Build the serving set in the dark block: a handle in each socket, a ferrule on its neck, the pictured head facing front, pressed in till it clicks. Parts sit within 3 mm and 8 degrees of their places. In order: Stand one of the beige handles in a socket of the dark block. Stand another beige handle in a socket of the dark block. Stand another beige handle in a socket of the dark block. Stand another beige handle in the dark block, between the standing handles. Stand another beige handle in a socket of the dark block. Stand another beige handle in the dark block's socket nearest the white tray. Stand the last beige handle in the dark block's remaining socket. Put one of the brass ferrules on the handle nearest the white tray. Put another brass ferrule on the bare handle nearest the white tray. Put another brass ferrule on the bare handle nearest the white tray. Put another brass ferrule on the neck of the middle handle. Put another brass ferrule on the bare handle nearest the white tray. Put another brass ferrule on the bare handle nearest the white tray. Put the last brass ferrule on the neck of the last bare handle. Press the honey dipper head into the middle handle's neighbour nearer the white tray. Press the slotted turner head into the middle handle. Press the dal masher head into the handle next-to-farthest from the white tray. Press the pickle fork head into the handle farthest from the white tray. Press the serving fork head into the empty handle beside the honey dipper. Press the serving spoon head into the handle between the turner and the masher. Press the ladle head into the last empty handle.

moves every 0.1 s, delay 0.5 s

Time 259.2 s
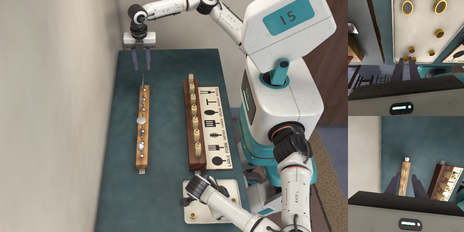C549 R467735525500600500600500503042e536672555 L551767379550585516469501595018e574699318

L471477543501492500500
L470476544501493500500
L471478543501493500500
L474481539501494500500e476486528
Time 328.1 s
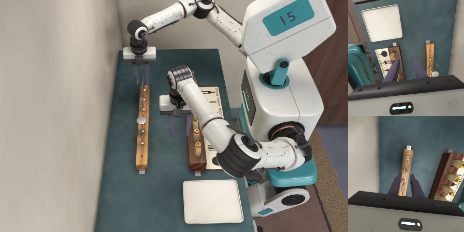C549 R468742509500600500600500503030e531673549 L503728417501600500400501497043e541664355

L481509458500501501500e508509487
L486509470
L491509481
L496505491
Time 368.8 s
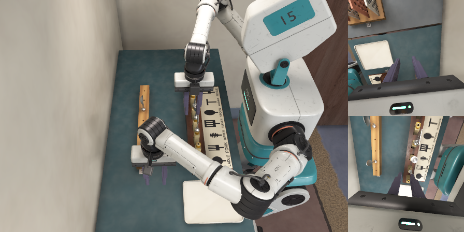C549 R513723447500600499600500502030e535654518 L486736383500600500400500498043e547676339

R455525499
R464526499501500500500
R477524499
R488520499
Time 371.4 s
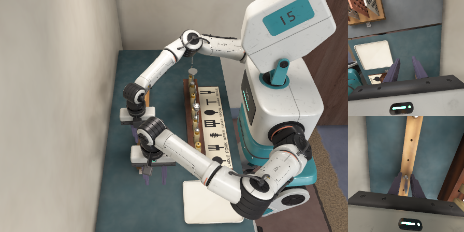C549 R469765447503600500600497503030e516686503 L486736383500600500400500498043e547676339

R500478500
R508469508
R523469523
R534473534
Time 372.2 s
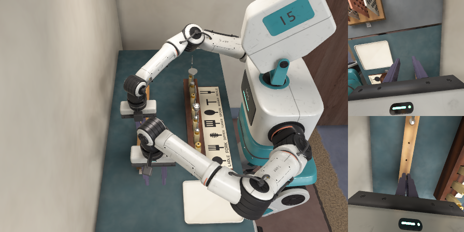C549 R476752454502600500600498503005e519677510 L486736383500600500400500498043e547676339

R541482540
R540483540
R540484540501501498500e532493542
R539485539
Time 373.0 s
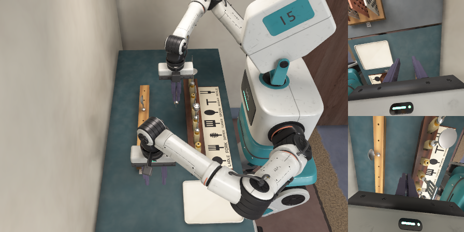C549 R511737487502600499600498503005e542661552 L486736383500600500400500498043e547676339

hold
hold
hold
hold
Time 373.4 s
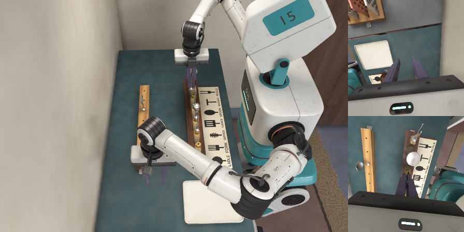C549 R523734498503600500600497502005e553664565 L486736383500600500400500498043e547676339

hold
hold
hold
R500501498
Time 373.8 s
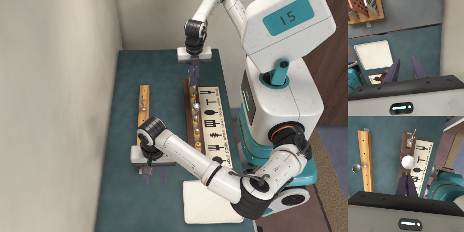C549 R523734498504600500600496502005e554664566 L486736383500600500400500498043e547676339

R500502496500499501500
R500504496
R500505497
R500507498
R500509499
R501511500e499501500
R500512500e500501501
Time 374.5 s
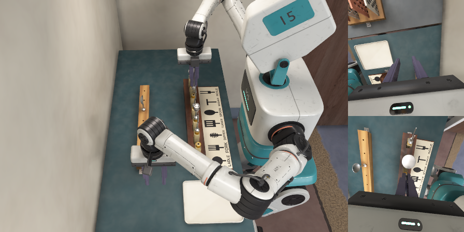C549 R523735497503600500600497503005e553664565 L486736383500600500400500498043e547676339

R500514500e498502501
R500516501
R500517501500500500500
R500520501
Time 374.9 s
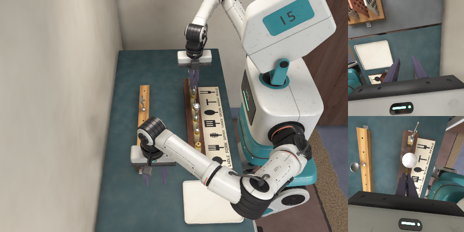C549 R523739497503600500600497503005e552665565 L486736383500600500400500498043e547676339

R500518501
R500516501
hold
hold
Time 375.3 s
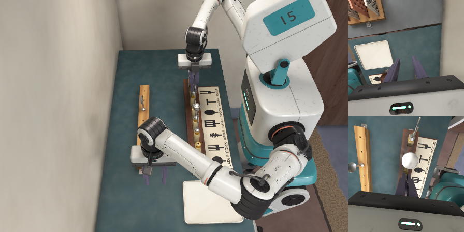C549 R523742496502600500600498503005e551665565 L487736383500600500400500498043e547676339

R500510501
R501504501
R501500501
R501498501
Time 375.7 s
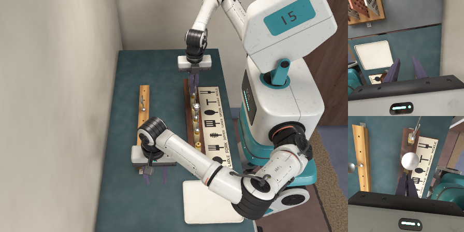C549 R523743496502600500600498503005e551666565 L487736382500600500400500498043e547676339

R500497500
R500497499
R500498500
hold
hold
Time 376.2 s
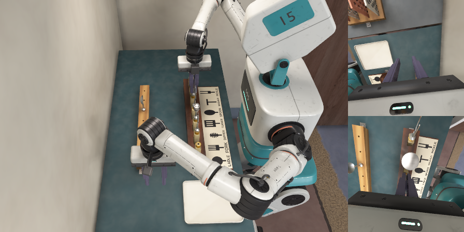C549 R523743497503600500600497503005e551666565 L486736383500600500400500498043e547676339

hold
R500502500
R500504500
hold
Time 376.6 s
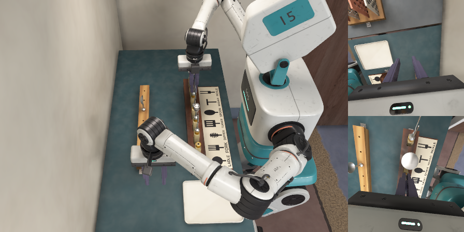C549 R523742497503600500600497503005e551666565 L486736383500600500400500498043e547676339

R500501500
hold
hold
R500500500500500500525 L500500500500500500497
hold
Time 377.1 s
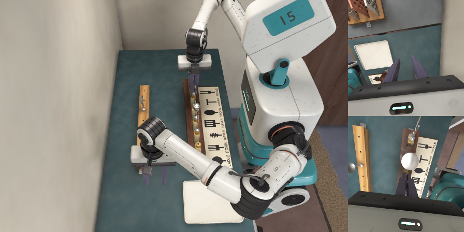C549 R523743497503600500600497503005e551666565 L486736383500600500400500498043e547676339

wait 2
R500501500
hold
R500492500 L500499493
R500476500e507491498 L501497480
R500460499e511487497 L502495469
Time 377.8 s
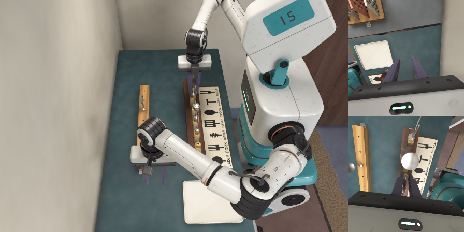C549 R523743497503600500600497503030e551666565 L486736383500600500400500498040e547676339

R500449499e511485495 L502496465
R489455499e504487491 L501500469
R470474498e490493485 L501505479
R454495497501500499500e479499480 L500506489
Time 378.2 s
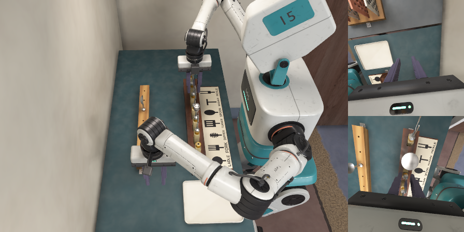C549 R523741497503600500600497503030e552664565 L486735380500600500400500498040e549677337

R448512497501500498500e473504479
R447522497e471509479 L500501499
R447526497500500500500e471512479
R448528496e471514478
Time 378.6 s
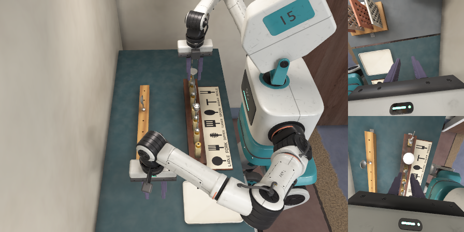C549 R520722496502600500600498503030e553659561 L487735367500600501400500498040e553679332

R449529496500500500500e472516476
R451529497
R456527497
R466524498500501501500
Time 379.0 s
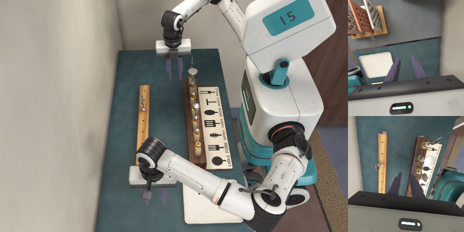C549 R498727495505600500600495503030e540663552 L487736365500600500400500498040e554680332

R477519499
R487513500500500501500
R495506500
hold
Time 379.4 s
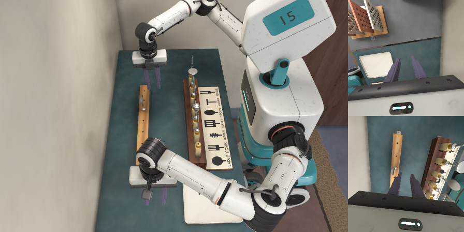C549 R476738494506600500600494503030e528670541 L487736365500600500400500498040e554680332

hold
hold
hold
R500514500
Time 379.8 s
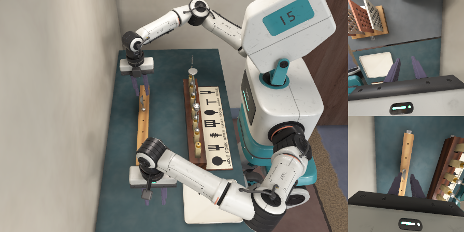C549 R468745494506600500600494503030e525675538 L487736365500600500400500498040e554680332

R499529500
R499538500
R500537500
R500530500500500500500e496509499
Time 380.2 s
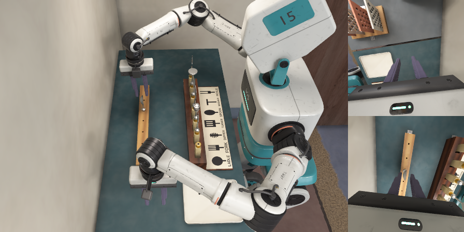C549 R468746494505600500600495503030e525675538 L487736365500600500400500498040e554680332

R499520500
R500510500
hold
hold
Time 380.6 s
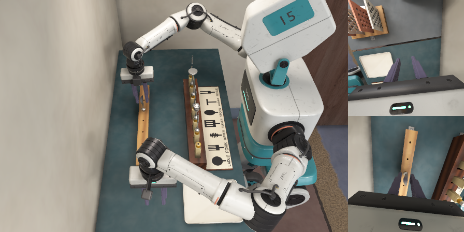C549 R468761494506600500600494503030e522681539 L487736365500600500400500498040e554680332

hold
R500500500500500500470
hold
hold
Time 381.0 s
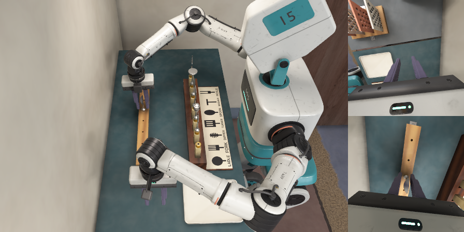C549 R468765494506600500600494503030e522682538 L487736365500600500400500498040e554680332

hold
hold
hold
R500497500
R500483499
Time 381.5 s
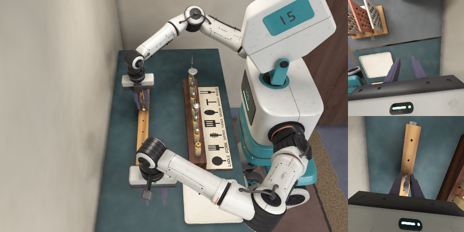C549 R468765494506600500600494503011e522682539 L487736365500600500400500498040e554680332

R502469495
R510466477
R519470457
R524475448
R525477447e501483469
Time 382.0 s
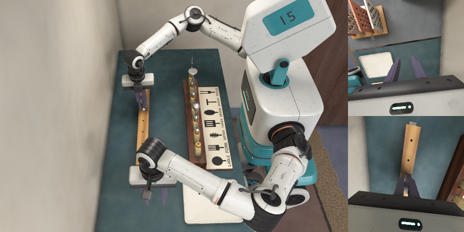C549 R468762494506600500600494503010e522681539 L487736365500600500400500498040e554680332

R525479447
R525480447
R526481447
R529481448
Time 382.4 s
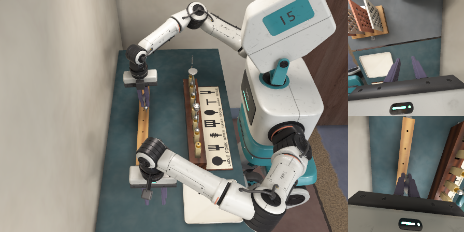C549 R475748475506600501600494503010e523674531 L487736365500600500400500498040e554680332

R533482451e509488467
R538483455e512486470
R546486464e514484481
R552490475e514483492
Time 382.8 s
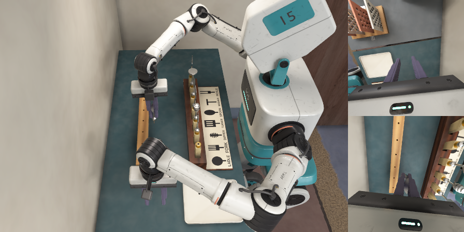C549 R485740455506600501600494503010e524668516 L487736365500600500400500498040e554680332

R553495489e513483502
R550501499e511485508
R537506502
R523508502
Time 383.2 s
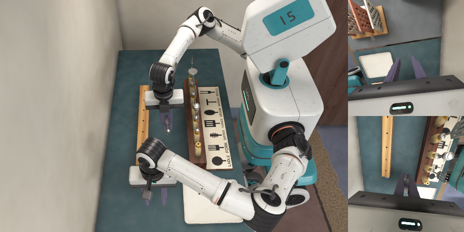C549 R504733434505600501600495503010e528662503 L487736365500600500400500498040e554680332

R511506501
hold
hold
hold
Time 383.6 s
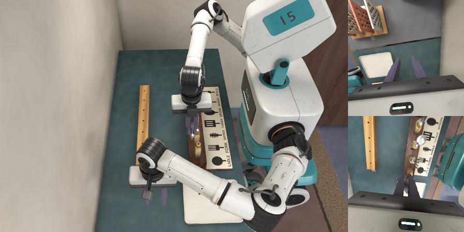C549 R523733432505600500600495503010e533656505 L487736365500600500400500498040e554680332

hold
hold
hold
R499503497
R499506495
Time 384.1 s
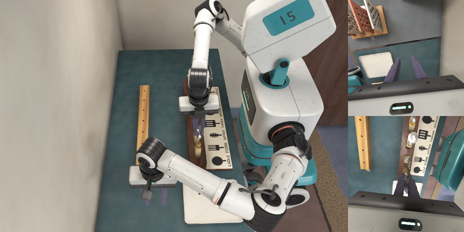C549 R525735432506600500600494503010e533656505 L487736365500600500400500498040e554680332

R500509496
R500509498
R500511500
R501513500
R501513500
R500515500
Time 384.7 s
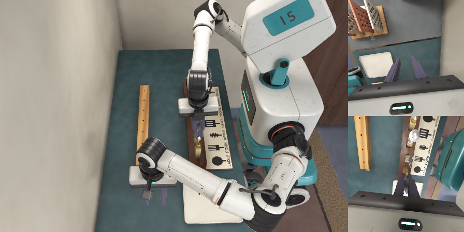C549 R524737431506600500600494503010e533657504 L487736365500600500400500498040e554680332

R500516501500500500500
R500519501
R500518501
R500514501
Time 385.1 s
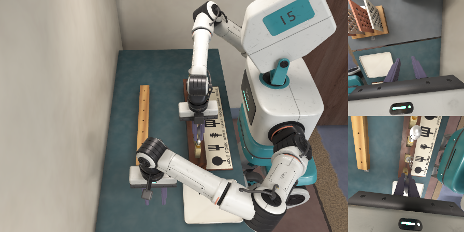C549 R524741431506600500600494503010e531658503 L487736365500600500400500498040e554680332

R500515501
hold
hold
R500509501
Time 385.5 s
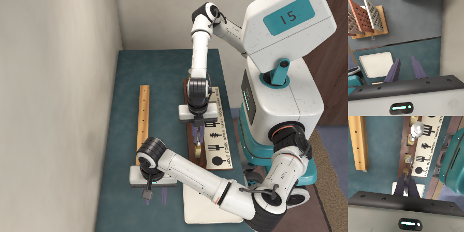C549 R524744431506600499600494502010e531659503 L487736365500600500400500498040e554680332

R500504501
R500500500
R500497499
R501496498
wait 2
